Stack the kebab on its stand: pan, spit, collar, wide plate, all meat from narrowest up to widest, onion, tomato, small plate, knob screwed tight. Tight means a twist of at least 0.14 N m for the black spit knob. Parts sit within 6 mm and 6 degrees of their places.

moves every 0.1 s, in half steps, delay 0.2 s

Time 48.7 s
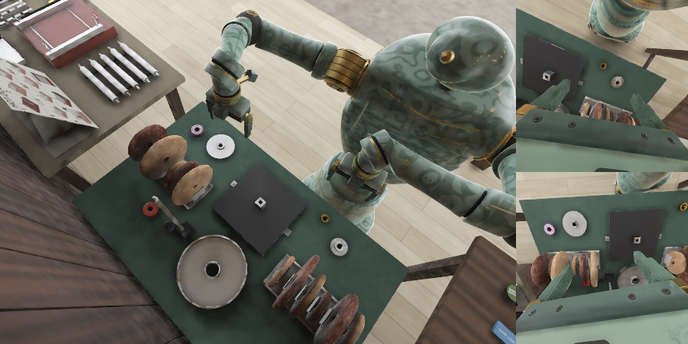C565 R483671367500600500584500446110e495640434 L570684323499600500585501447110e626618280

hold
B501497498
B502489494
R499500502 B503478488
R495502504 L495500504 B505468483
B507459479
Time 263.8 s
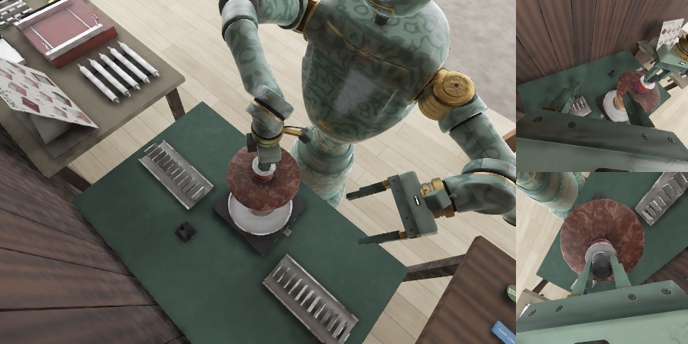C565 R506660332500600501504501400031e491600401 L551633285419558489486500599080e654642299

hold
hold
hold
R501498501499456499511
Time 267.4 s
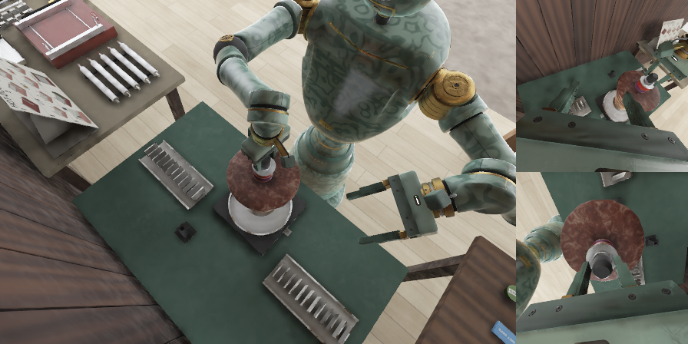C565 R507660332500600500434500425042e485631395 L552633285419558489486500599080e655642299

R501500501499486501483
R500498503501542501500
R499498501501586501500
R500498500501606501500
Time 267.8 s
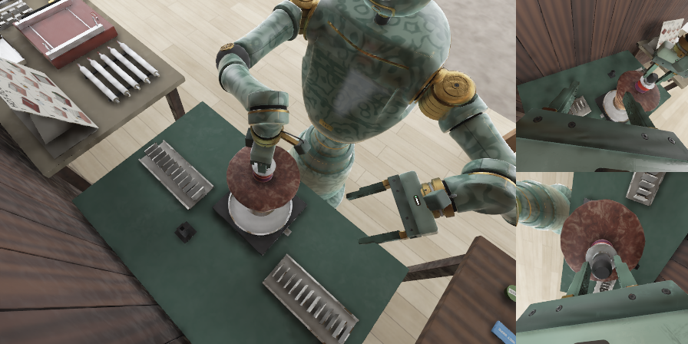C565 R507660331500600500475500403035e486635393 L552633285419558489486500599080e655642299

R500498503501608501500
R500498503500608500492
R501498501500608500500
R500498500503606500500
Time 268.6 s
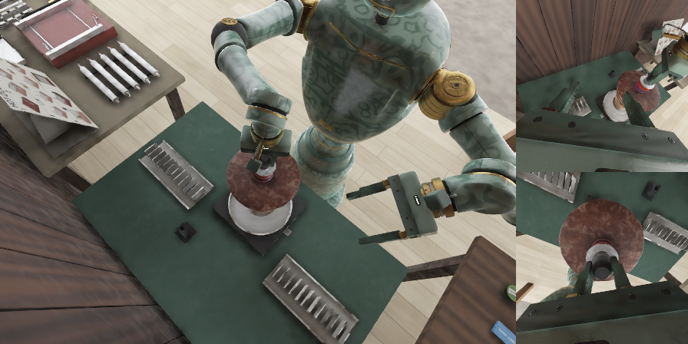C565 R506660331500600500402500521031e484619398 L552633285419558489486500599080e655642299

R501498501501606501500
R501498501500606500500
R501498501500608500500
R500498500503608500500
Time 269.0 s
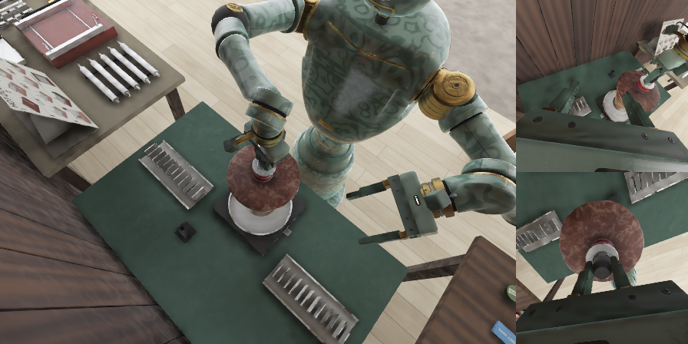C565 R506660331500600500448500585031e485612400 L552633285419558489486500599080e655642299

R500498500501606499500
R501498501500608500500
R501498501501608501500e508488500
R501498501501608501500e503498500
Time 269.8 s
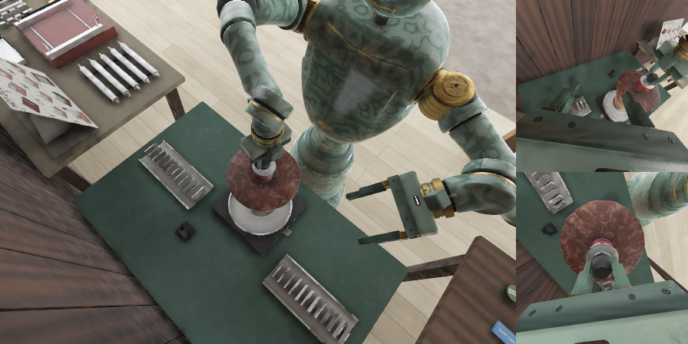C565 R506660331500600500588500548031e489603401 L551633285419558489486500599080e654642299

R501498501501608499500e500500500
R500498500501608499500e501500499
R501498501500606500500e499502499
R501498501500606500500e499500501
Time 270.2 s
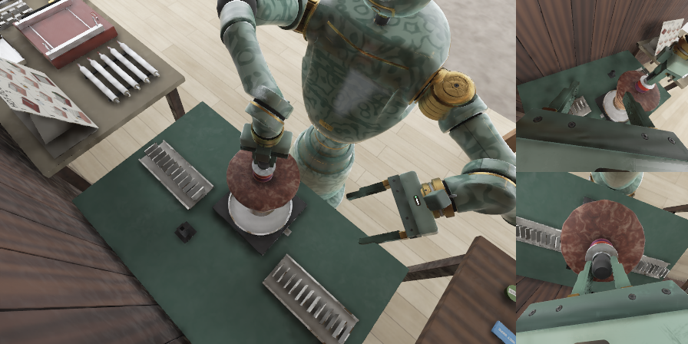C565 R506660332500600500595500469031e489603401 L552633285419558489486500599080e654642299

R500498500500606500500e500500500
R500498500500606500500e500500500
R501498501500606500500
R501498501500610500500
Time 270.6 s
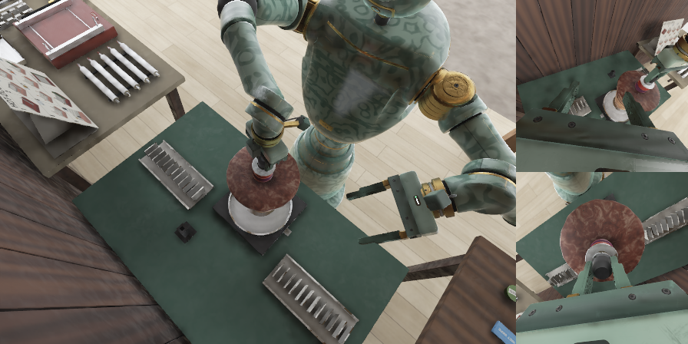C565 R506660331500600500543501410031e490603401 L552633285419558489486500599080e654642299

R501498501500602500500
R500498500500562500500
hold
hold
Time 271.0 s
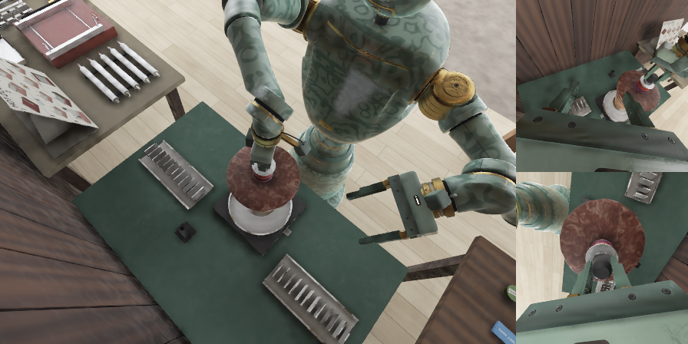C565 R507660332500600501466501406031e493598402 L552633285419558489486500599080e654642299

hold
R501498501499456499511
R501498501499410499500
R499498501497394500500
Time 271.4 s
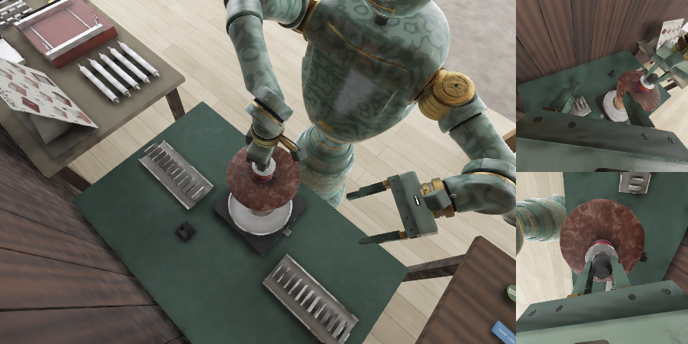C565 R506660331500600501457501410031e494597402 L552633285419558489486500599080e654642299

R499500501499392501500
R501500501500392500500
R501500501500392500500
R499500501500394500500
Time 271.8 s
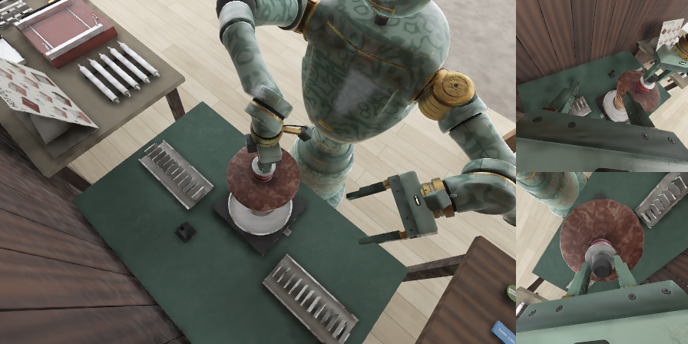C565 R506660331500600500529500404042e488604401 L552633285419558489486500599080e654642299

R501500501499392499500
R501500501499394499500
R501500501500392500500
R501500501500392500500
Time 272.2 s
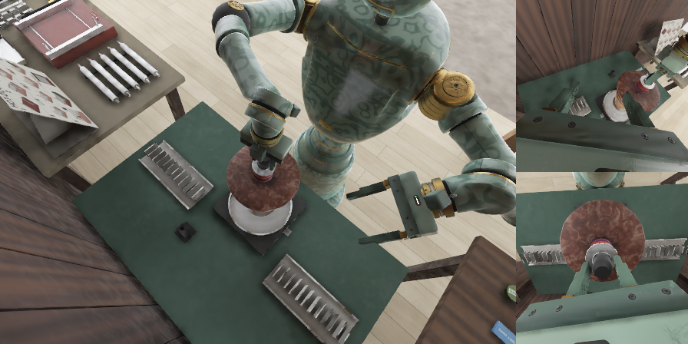C565 R506660331500600500589500455042e485612400 L552633285419558489486500599080e654642299

R501500501497394500500
R500500500497394500500
R500500500500394500500
R501500501500394500500
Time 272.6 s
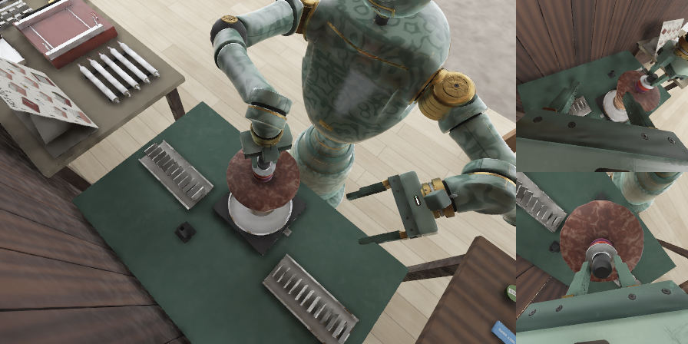C565 R507660331501600500594500535042e483620398 L552633285419558489486500599080e654642299

R501500501499394501500
R500500503499394501500e503522492
R501500501499394499500e500508500
R501500501499394499500e500500500
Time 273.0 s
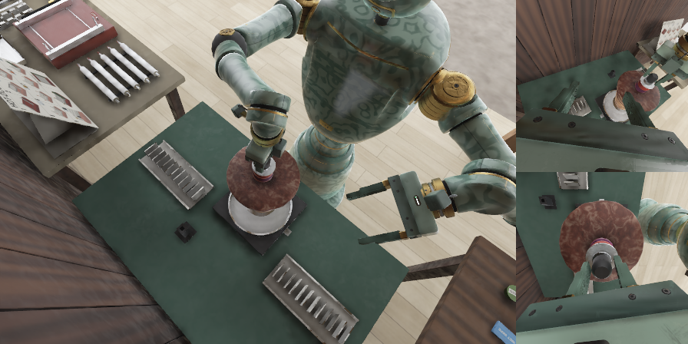C565 R507660331500600500540500592042e484627396 L552633285419558489486500599080e654642299

R500498500499392501500e501498499
R500498500497392500500e500498500
R501500501499392499500e499498501
R500500503499394499500e499498501
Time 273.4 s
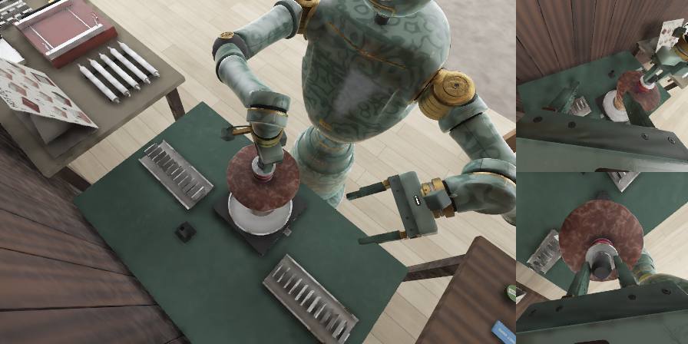C565 R506660331500600500461500592042e484628395 L552633285419558489486500599080e654642299

R500498500497394500500e499500501
R500498500497392500500e500500500
R501500501499392501500e500500500
R501498501500392500500e503502497
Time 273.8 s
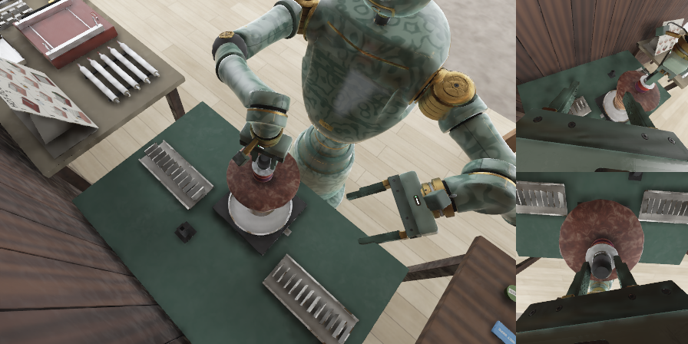C565 R506660331501600500407500536042e484628396 L552633285419558489486500599080e654642299

R501498501499392499500e502504496
R500500500499392499500e500506500
R499500501499394499500
R501498501499392499500
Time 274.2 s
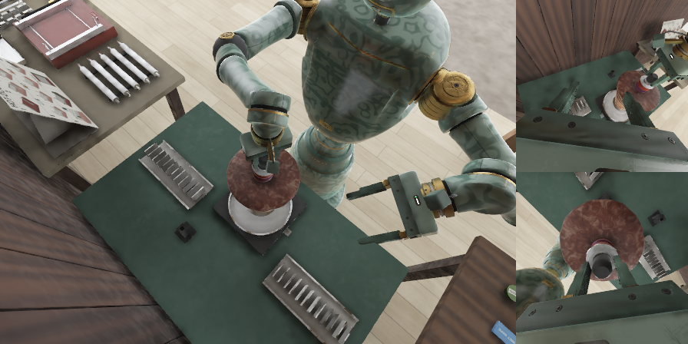C565 R507660331500600500410500456042e484629395 L552633285419558489486500599080e654642299

R501500501499400499500
R500500500499438501500
R501500501499486501483
R501500501500542500500
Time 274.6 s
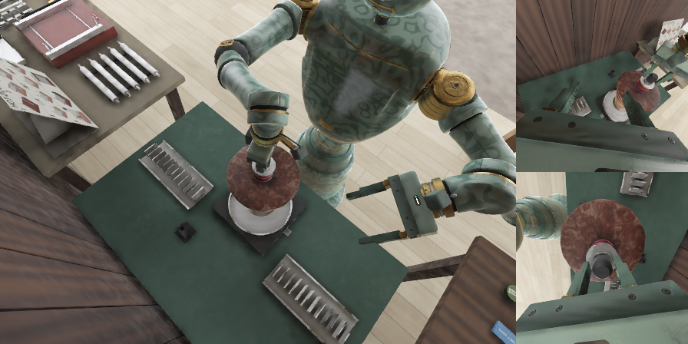C565 R506660331501600500468501405042e485634394 L552633285419558489486500599080e654642299

R501500501503586500500
R500500503503606500500
R500500503501608501493
R500498500501606501500
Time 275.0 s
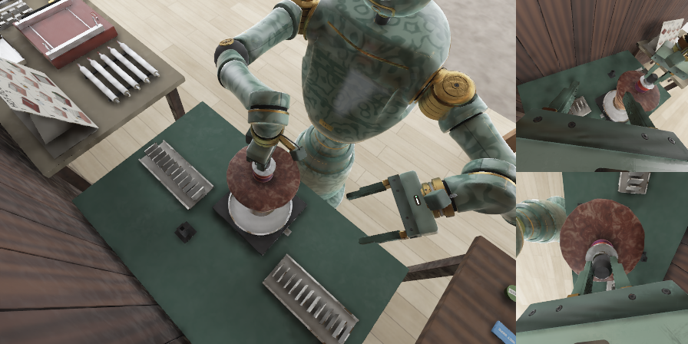C565 R507660331500600500447500415031e485631395 L552633286419558489486500599080e654642299

R500498500501608499504
R500498500500606500500
R501498501501608501500
R501498501501608501500
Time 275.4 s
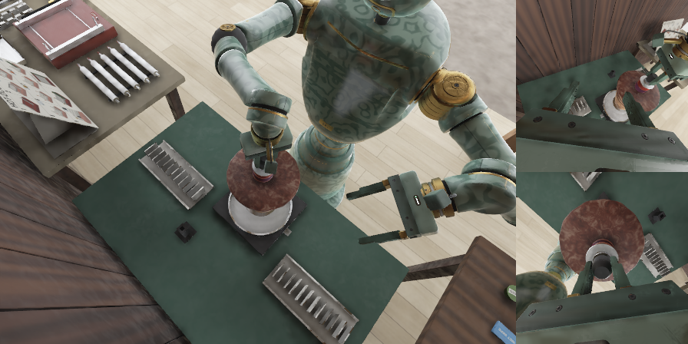C565 R506660331500600500402500480031e484623397 L552633285419558489486500599080e654642299

R501498501500608500500
R501498501500606500500
R501498501503606500500
R500498500503606500500
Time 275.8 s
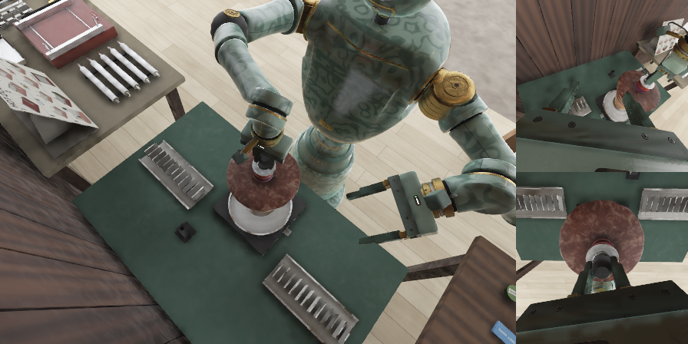C565 R507660331500600500418500557031e484615399 L552633285419558489486500599080e654642299

R500498500501608501500
R501498501501606501500e519458510
R501498501500604500500
R500498500500608500500e510482502
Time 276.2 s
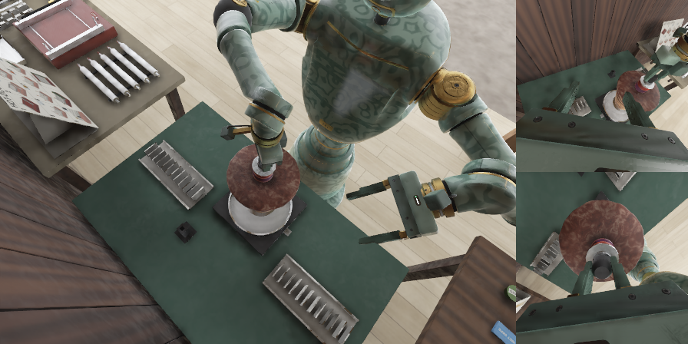C565 R506661331500600500486500599031e487607400 L552633285419558489486500599080e654642299

R500498500501608501500e503498500
R500498500501606501500e500502500
R501498501500606500500e499500501
R500498503500606500500e500498500
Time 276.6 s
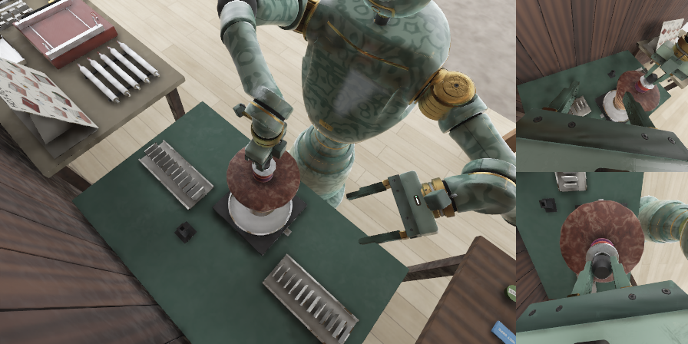C565 R506661331500600500561500579031e490603401 L552633285419558489486500599080e654642299

R501498501501608499500e500500500
R500498500501608499500e500500500
R501498501500602500500e500500497
R501498501500580500500e497504500
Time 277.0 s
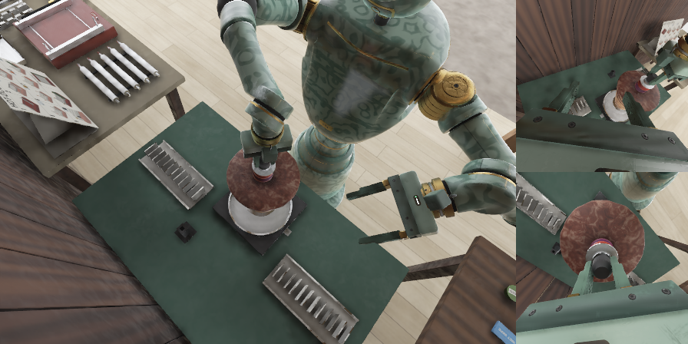C565 R506661331500600500599500511031e489603401 L552633285419558489486500599080e654642299

R501498501500556500500
R500498500500544500500
R501498501500542500500e500500500
R501498501500542500500
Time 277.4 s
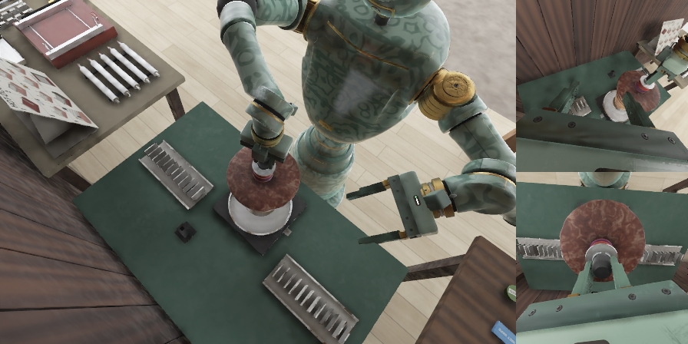C565 R506661331500600500588500452031e490603401 L552633285419558489486500599080e654642299

R500498500500542500500e499502501
R501498501500542500500e494508500
R501498501500540500500
R501498501500540500500
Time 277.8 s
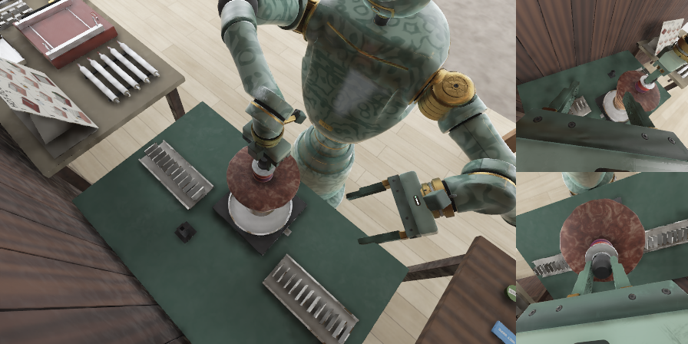C565 R506661331500600500568500426031e490602401 L552633285419558489486500599080e654642299

R501498501500542500500e501498499
R501498501500542500500
R500498500499542499500e497502500
R501498501500540500500e494508500
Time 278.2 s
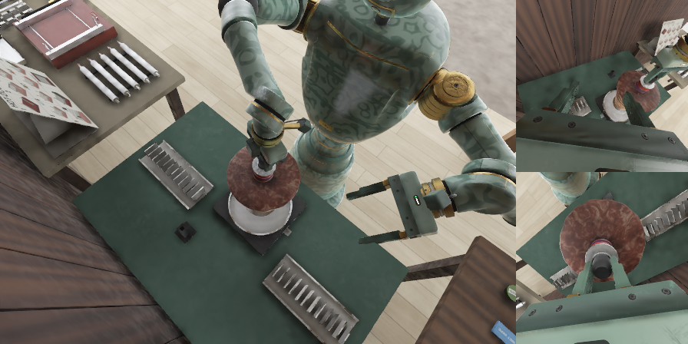C565 R507661332500600500542501409031e490602401 L552633285419558489486500599080e654642299

R501498501500540500500
R500498500500542500500
R500498500500542500500
R501498501500542500500
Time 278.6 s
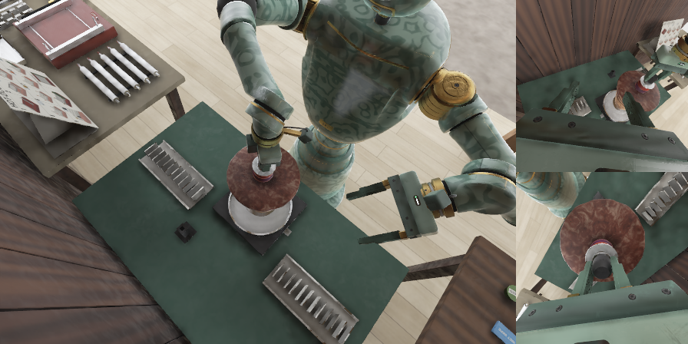C565 R506661332500600500511500401031e490602401 L551633285419558489486500599080e655642299

R501498501500538500500
R501498501500524500500
hold
hold
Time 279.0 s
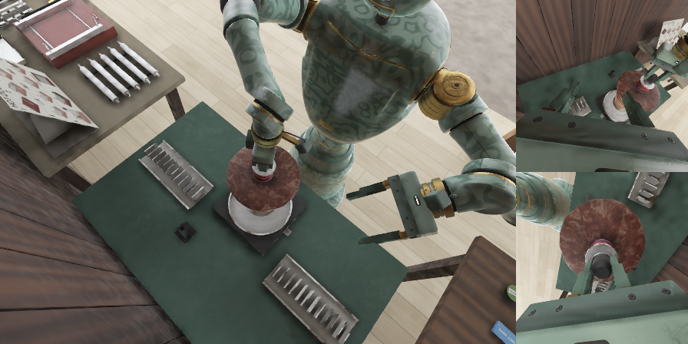C565 R506661332500600501480501402031e492600401 L552633285419558489486500599080e655642299

R500498500499462499511
R501498501499424499500
R500498503499410499500
R499500501500408500500
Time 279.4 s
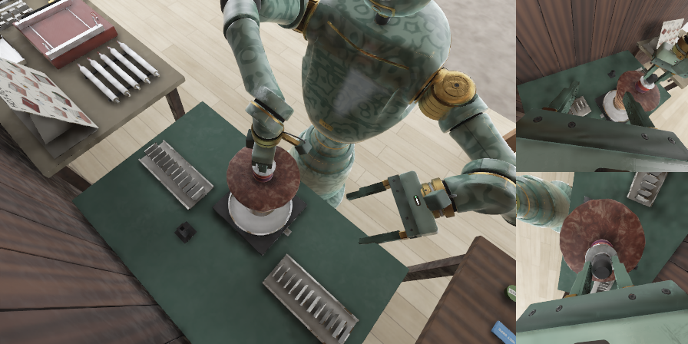C565 R507661331500600500488500401042e491600401 L552633285419558489486500599080e655642299

R500500500500410500500
R501500501500410500500
R501500501499410499500
R500500503499410499500
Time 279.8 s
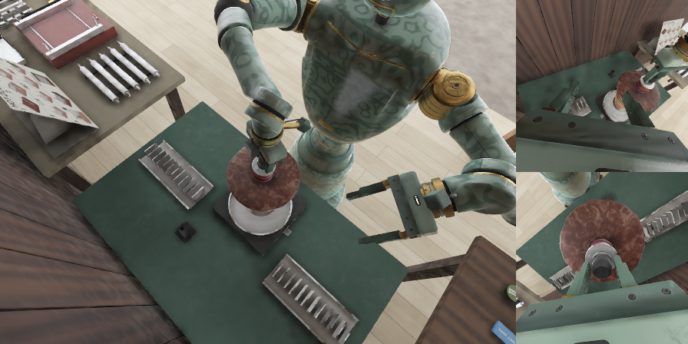C565 R506661331500600500553500415042e487607400 L552633285419558489486500599080e655642299

R500500503499410501500
R500500500499418501500
R500500500500450500500
R501500501500484500483
